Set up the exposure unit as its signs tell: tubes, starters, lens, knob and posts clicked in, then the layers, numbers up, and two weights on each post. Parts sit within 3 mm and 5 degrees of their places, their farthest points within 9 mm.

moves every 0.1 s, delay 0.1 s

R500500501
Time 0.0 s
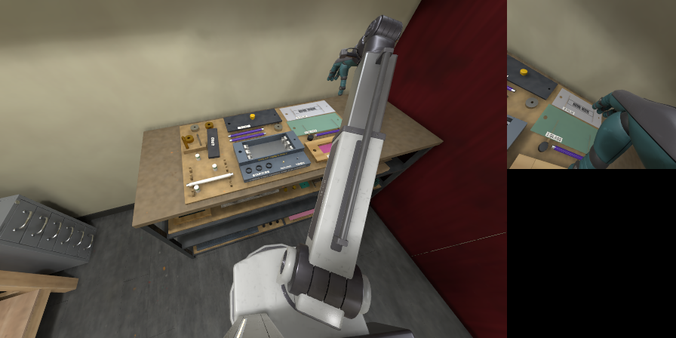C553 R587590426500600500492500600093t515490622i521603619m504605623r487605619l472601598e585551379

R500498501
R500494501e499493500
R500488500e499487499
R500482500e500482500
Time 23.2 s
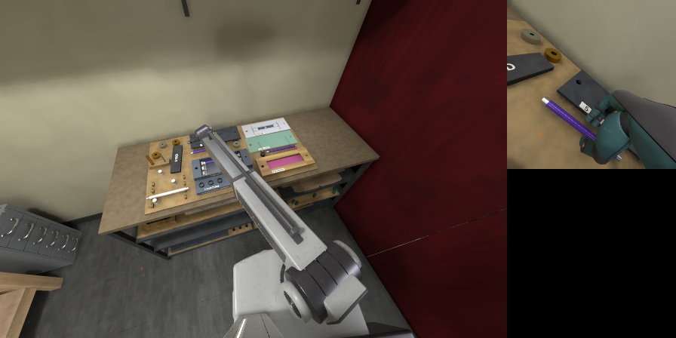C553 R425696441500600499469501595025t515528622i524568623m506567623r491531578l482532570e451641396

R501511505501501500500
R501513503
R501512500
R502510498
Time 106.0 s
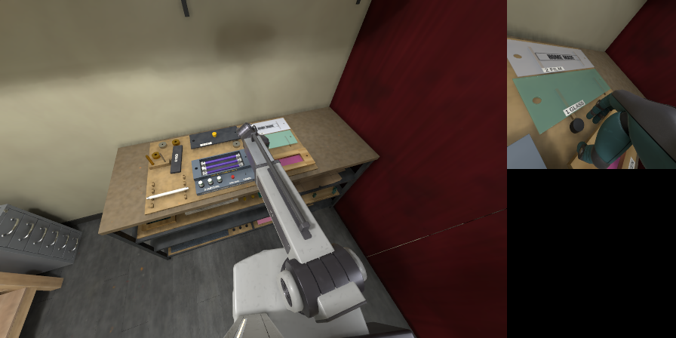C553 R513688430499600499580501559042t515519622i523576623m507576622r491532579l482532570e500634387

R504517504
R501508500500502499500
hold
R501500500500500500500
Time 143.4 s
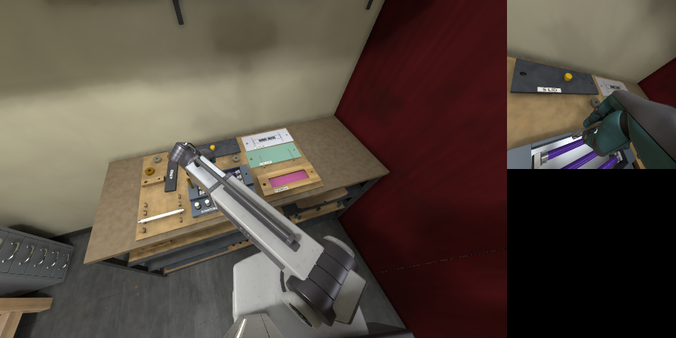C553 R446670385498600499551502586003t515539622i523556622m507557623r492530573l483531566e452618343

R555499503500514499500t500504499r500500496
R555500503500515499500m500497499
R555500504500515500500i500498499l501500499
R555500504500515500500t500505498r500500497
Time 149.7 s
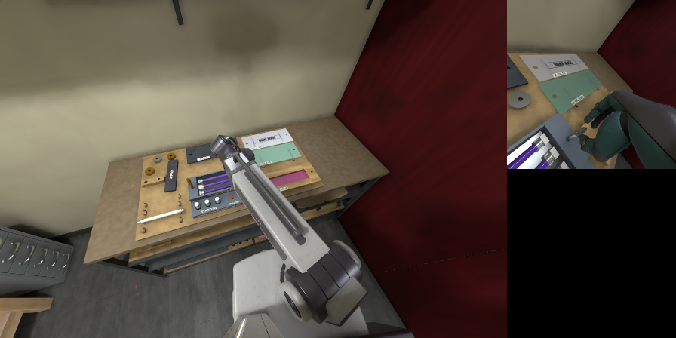C553 R488667388500600500585500553020t515530622i524565623m506565623r491532578l482532570e481617350

hold
hold
hold
Ri500501500
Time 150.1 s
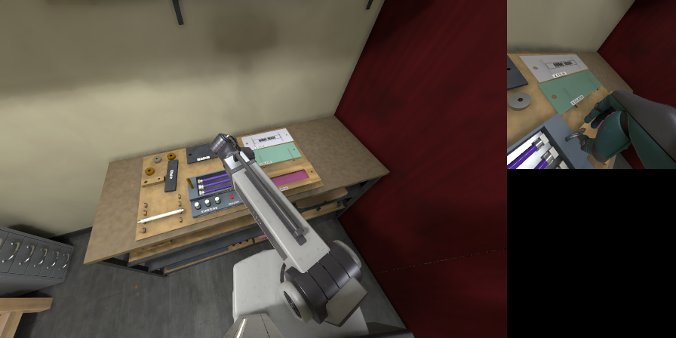C553 R488666388499600499585501553020t515530622i524565623m506565623r491532578l481532570e481616350

Rt511505500i501510501m500504501r500500501
Rt535519495i502537497m500525503r499504512l500501505
Rt548538481i503560482m500554496r494541538l493517525
Rt540553465i502560472m498570481r492581533l482554531
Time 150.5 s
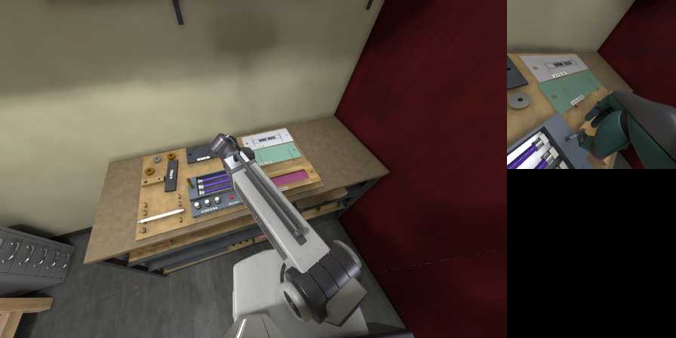C553 R488666388499600499585501553025t527534622i525577624m506571625r491532580l482533571e481616350

Rt511558456i500539475m498555477r492602502l478577512
Rt490543466i500517485r496575481l482568492
Rt490521482r499537478l492534487
Rt494506496i499496503m500501499l498512491
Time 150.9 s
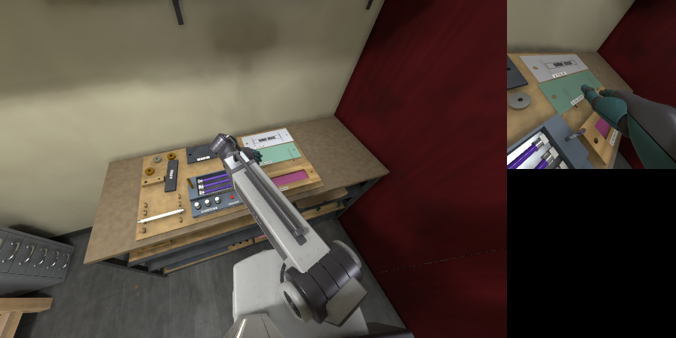C553 R488666388499600499585501553027t565596579i527636597m505641606r482630604l460603596e481616350

Rt502498501i498481512m500488508r501496504l500502497
Rt504496504i497463515m500469514r502477514l503493504
Rt502496504i498458509m500456511r503461517l506477510
Rt504495504m500461504r503456510l507471509
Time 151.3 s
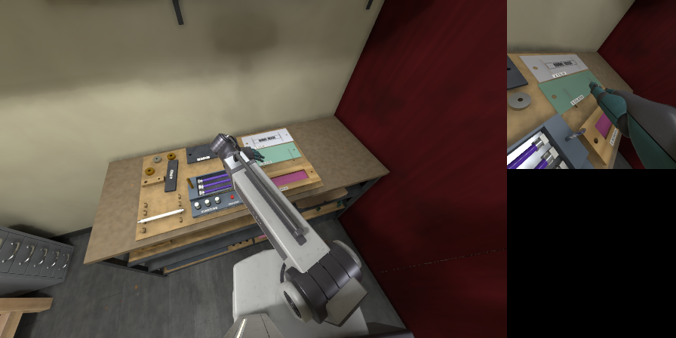C553 R488666388499600499585501553015t559602575i525626604m505637609r483637598l459614587e481616350

Rm500477499r502470503l506473504
Ri500495499
Rr500494499
R501501501i499494499m500494499r500492498l501492499
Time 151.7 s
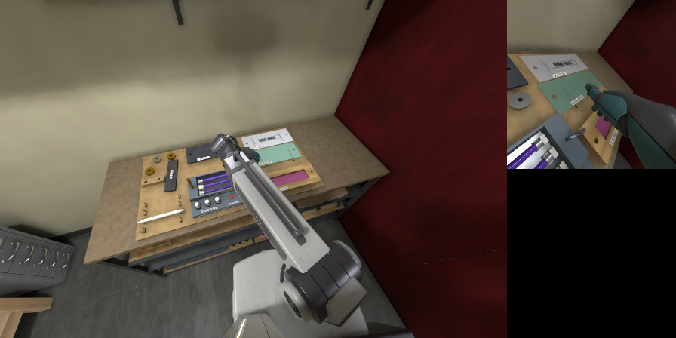C553 R488666388499600499585501553000t564596580i524590610m505594616r486590612l466581597e481616350

R502506503502500497500i499485497m500483497r501482496l503485497
R504512506504500493500i499485497l502486497
R506520509507500489500i499485496m500484496r501485496l502488497
R508526512509500486500i499486495m500485494r501485494l501488495
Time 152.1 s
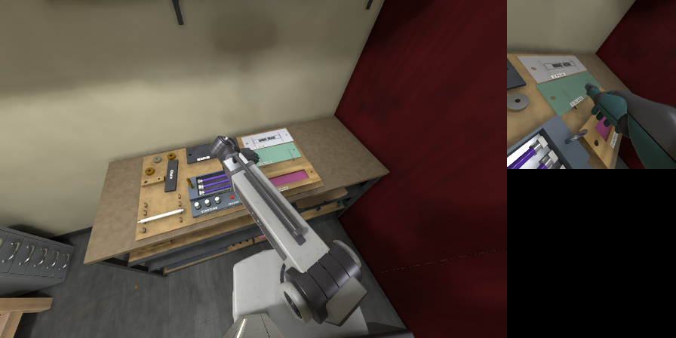C553 R489669390504600502585495553000t564596580i523577608m505580614r487575609l469567595e479619350

R509529513510500485500i500497499m500497499r500497499l500498499
R509529513510500485500i500497499m500497499r500497499l500498499
R507524510508500488500t498501500i500497498m500497498r500497498l500498499
R505518507506500492500t497501499i500496498m500496498r500496498l500497499
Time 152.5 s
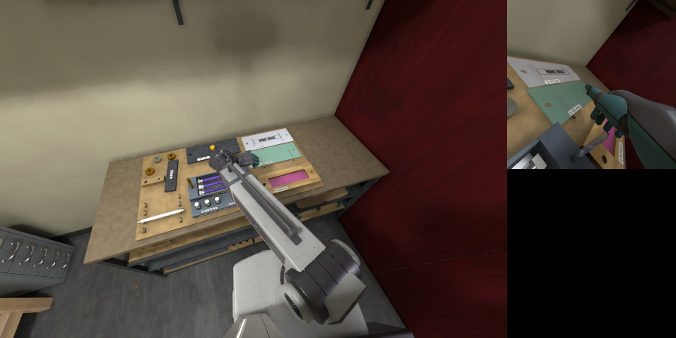C553 R498681392526595516581470550000t564596580i522568605m505571611r487566606l470560592e478637347

R504514504504500495500t497502499i500496498m500495497r501496498l501497499
R502514502t496502499i500496497m500495497r501496498l501498499
R501514501t503499501i500499499m500498499r500498499l501498498
R501513501l500498499
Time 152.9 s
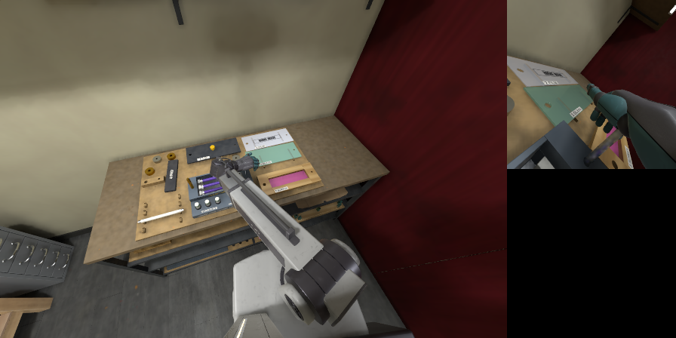C553 R495687397534591522578460549000t561597579i522564603m505566608r488561603l470557591e473647350

R501513501t504498501i500501501
R501516501
R502517501
hold
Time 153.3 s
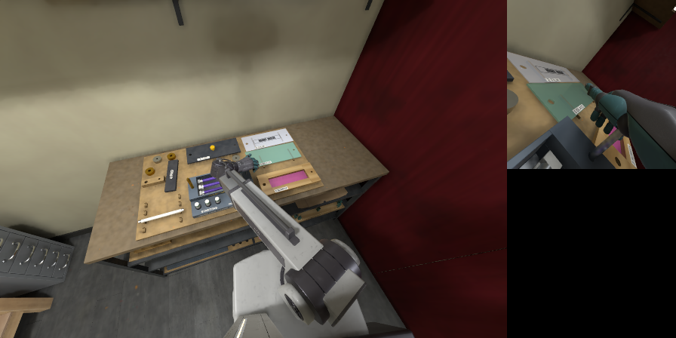C553 R494690398533592521578461549000t564596580i522563602m505564608r488559602l471555590e472648352

hold
hold
R502507502
R502498502
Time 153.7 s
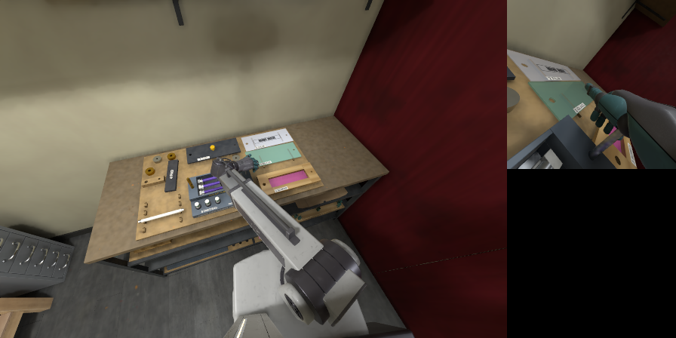C552 R494690398532593519578463550000t565596580i522563602m505564608r488560602l471555590e472647352

R503487501
R502477500
R501469500
R498466500
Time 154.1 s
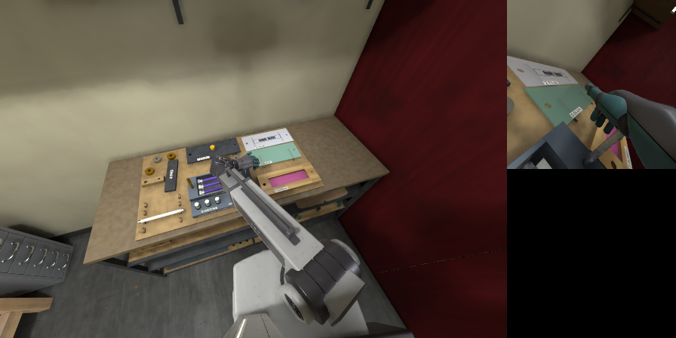C553 R499688392533592521578461549000t565596580i522563602m505564608r488560602l471555590e477647345

R488465496
R476466493
R464479489
R456495487
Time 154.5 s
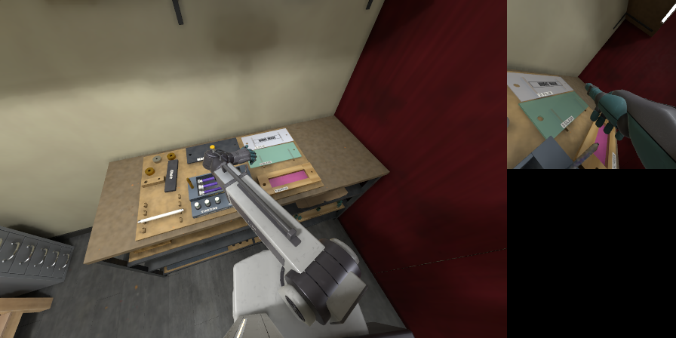C553 R489670395534592522578460549000t565596580i522563602m505564608r488560602l471555590e468631348

R452506486
R452511486
R453512486499500501500
R453513486
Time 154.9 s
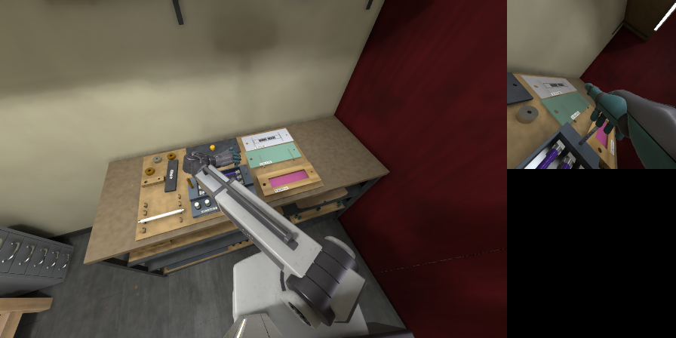C553 R476669387535591522578459548000t565596580i522563602m505564608r488560602l471555590e454632342

R452513486
R452512486
R453511486
R454512486
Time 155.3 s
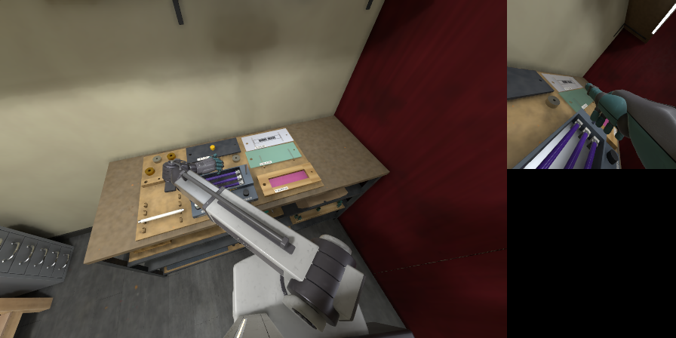C553 R455675381534591521578459548000t565596580i522563602m505564608r488560602l471555590e435636338

R455513486
R459514488
R472516492
R486518497
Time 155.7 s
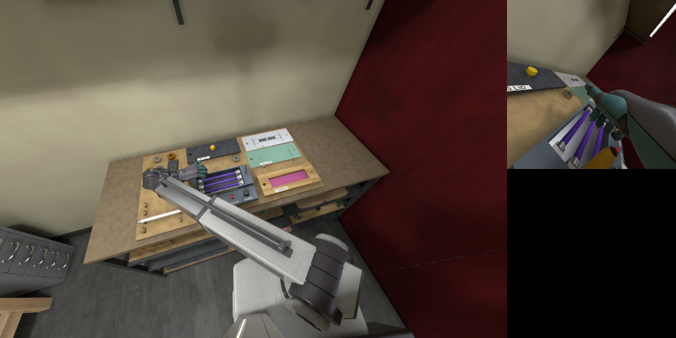C553 R433681374534591521578460548000t565596580i522563602m505564608r488560602l471555590e417641334

R496517500
R500515501
R501513501
R501512501
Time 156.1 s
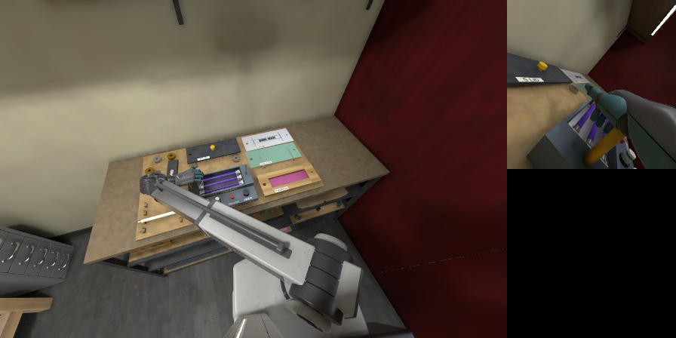C553 R429688373534592521578460548000t565596580i522563602m505564608r488560602l471555590e413648333

R501512501
R501515501
R502515501
R502515502
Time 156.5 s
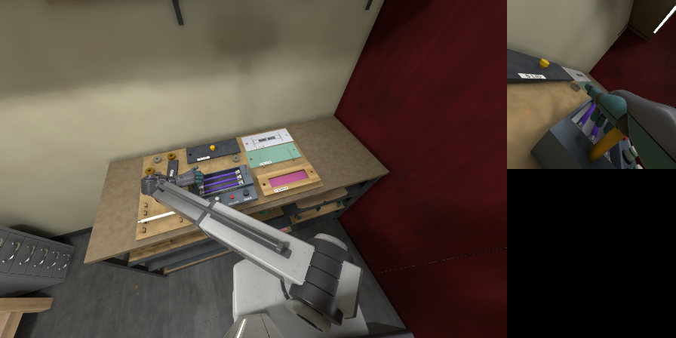C553 R424690375533592521578461549000t565596580i522563602m505564608r488560602l471555590e409649337

hold
hold
R502515502
R502516502
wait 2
R503506502
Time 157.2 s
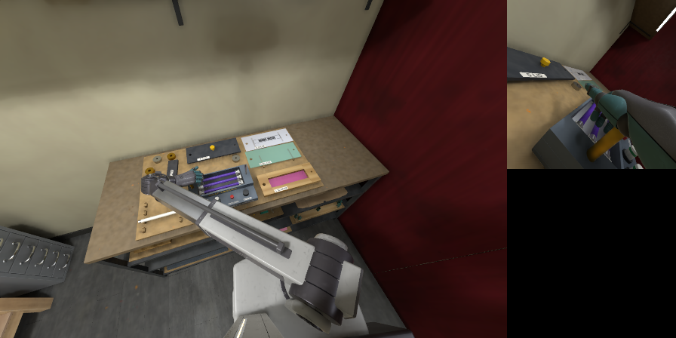C552 R423690376532593519579463549000t565596580i522563602m505564608r488560602l471555590e409649337

R503496502
R502484502
R503474502
R511472506501495499500
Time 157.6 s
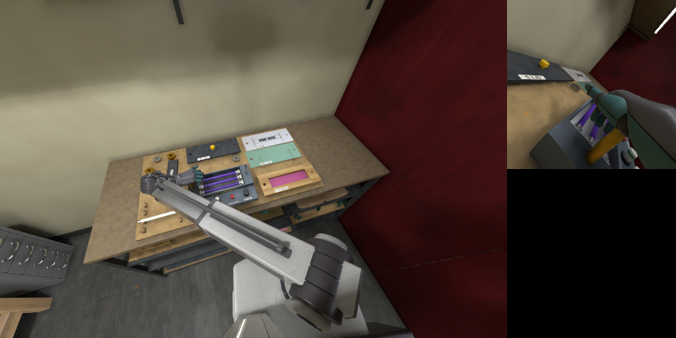C553 R429687373533592520579461548000t565596580i522563602m505564608r488560602l471555590e414646334

R520476513500490500500
R531488522499487500500
R541500530498485500500
R546505534498484501500
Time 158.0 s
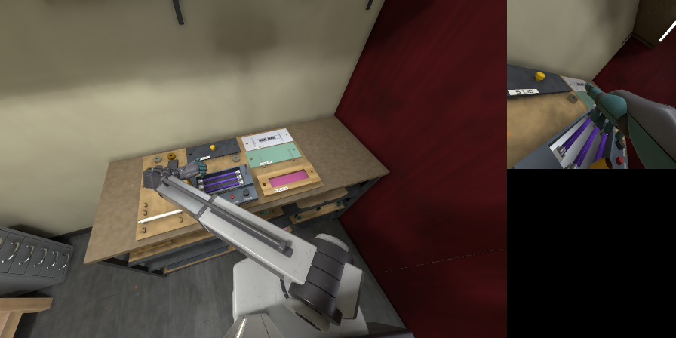C553 R436678378531592523572461558000t565596580i522563602m505564608r488560602l471555590e424638334

R546506534499484501500
R547506534499484501500
R546505534499484501500
R546505534499484501500
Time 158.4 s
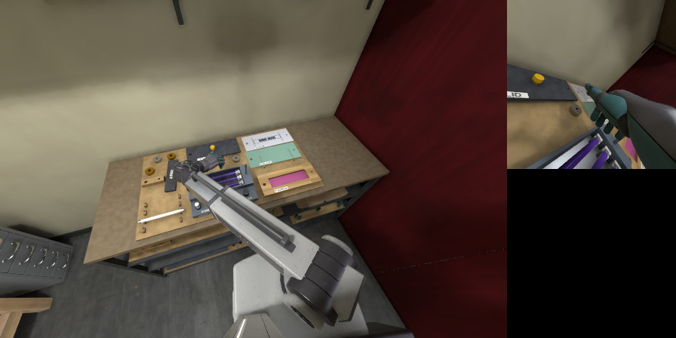C553 R456680392524593527556464574000t565596580i522563602m505564608r488560602l471555590e450638340

R547506534499484501500
R547506535499484501500
R547506535499485501500
R546506534499485501500
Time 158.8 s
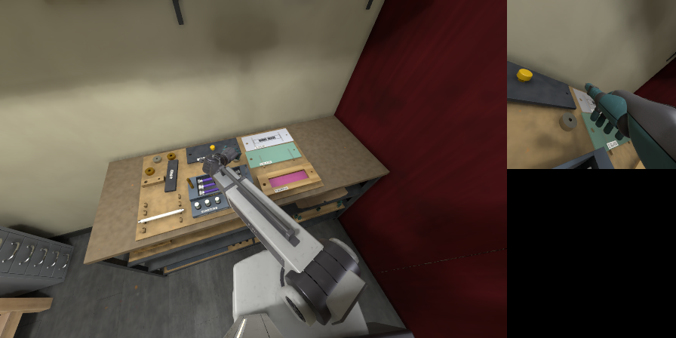C553 R475682407516594529537467587000t565596580i522563602m505564608r488560602l471555590e475639347

R546505534499484501500
R546505535499484501500
R547506535499484501500
R547506535499485501500
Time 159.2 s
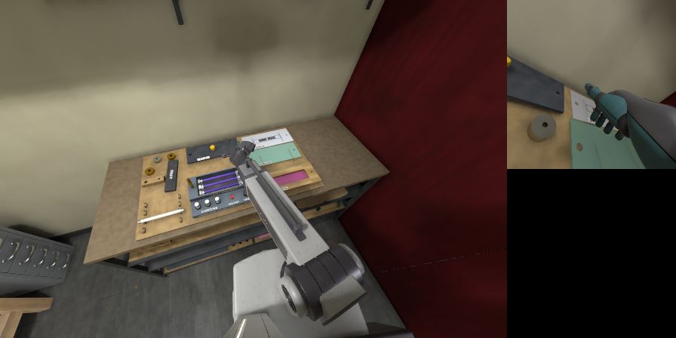C553 R490684423508595529516470594000t565596580i522563602m505564608r488560602l471555590e495639360

R547505535499485501500
R547505536499484501500
R546506535499484501500
R543514532499484500500
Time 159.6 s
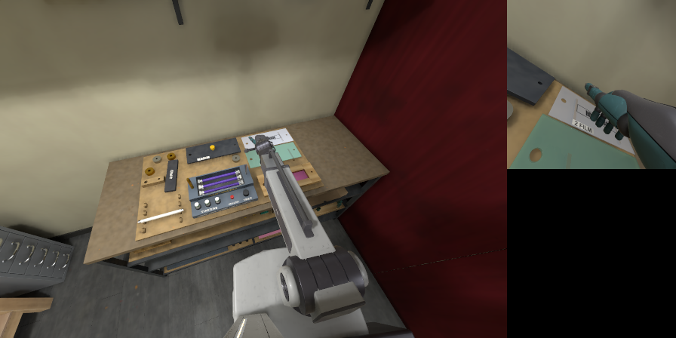C553 R509687438500596528493472596000t565596580i522563602m505564608r488560602l471555590e519641374

R535521526499484500500
R522524517499486501500
R510523508499490501500
R503514502500495500500
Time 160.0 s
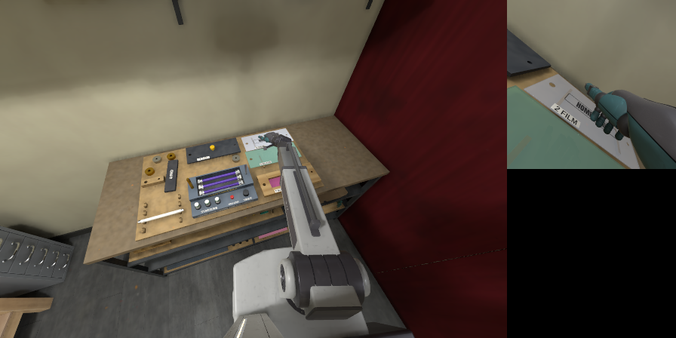C553 R523695448493597525472474593000t565596580i522563602m505564608r488560602l471555590e538647387

hold
hold
hold
hold
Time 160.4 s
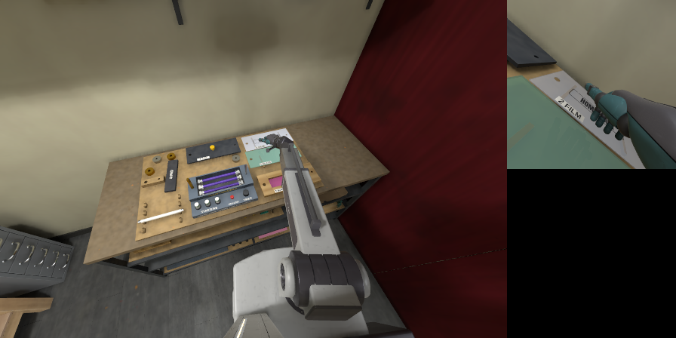C553 R524698449492597524468474591000t565596580i522563602m505564608r488560602l471555590e540650389

hold
R500501500
hold
hold
R500500501
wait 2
Rl500497501
hold
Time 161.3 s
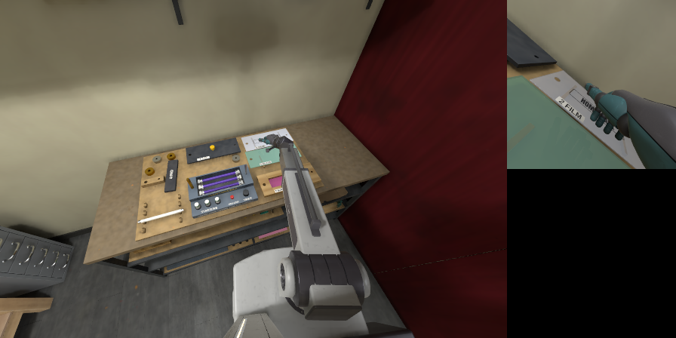C553 R524698449492597524468474591000t565596580i522563602m505564608r488560602l471555590e540651388

Rl501497501
Rl501497501
Rl501497501
hold
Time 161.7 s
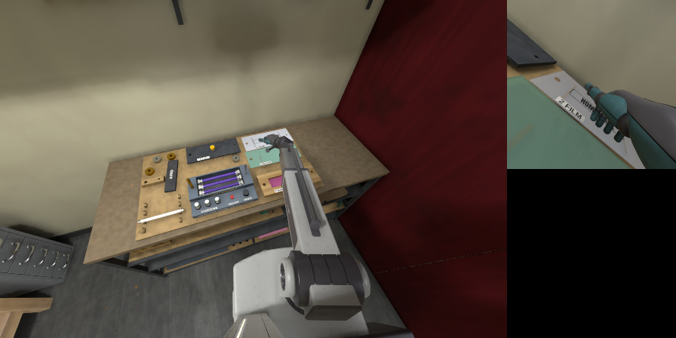C553 R524698449492597524468474591000t565596580i522563602m505564608r488560602l471551591e540651389

Rl500500501
Rl500501502
hold
Rl500501502
Rl500501502
Rl500502502
R500501500l500502502
R500504500l500502502
R501507500
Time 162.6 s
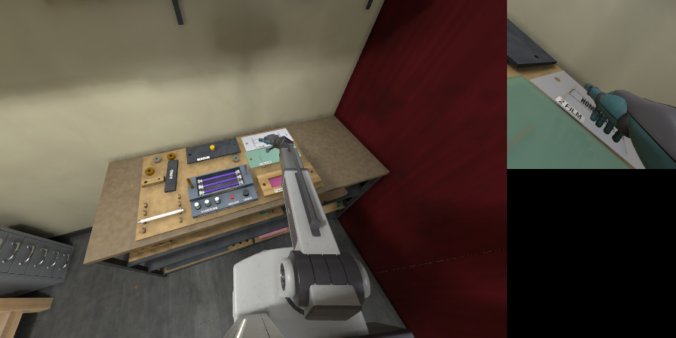C553 R524699449492597524468474591000t565596580i522563602m505564608r488560602l472552596e540651388

R501509500l500502502
R501509500
R500508499l499502502
R500506499l499502502
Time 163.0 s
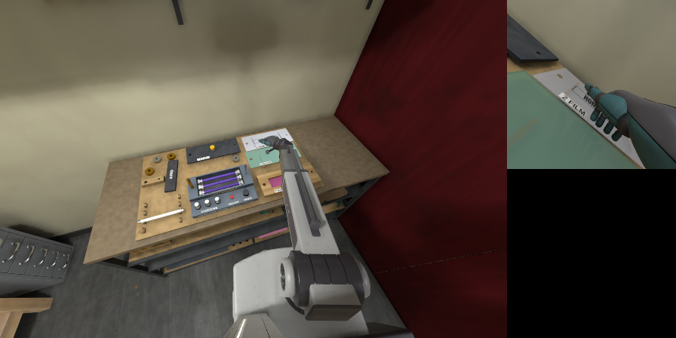C553 R524702449492597525468474591000t565596580i522563602m505564608r488560602l472554598e540654388

R501504500
R501502500l500502501
Rl500502501
R501501499l500502501
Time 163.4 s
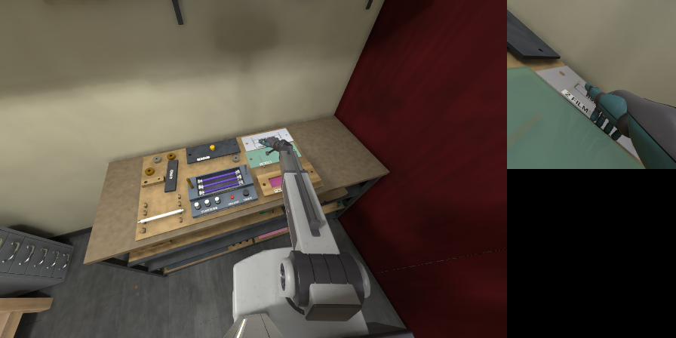C553 R524704448492597524468474591000t565596580i522563602m505564608r488560602l471556600e540655388

R501501498l500502501
R502501496l500502501
R502501494l500502501
R503501493
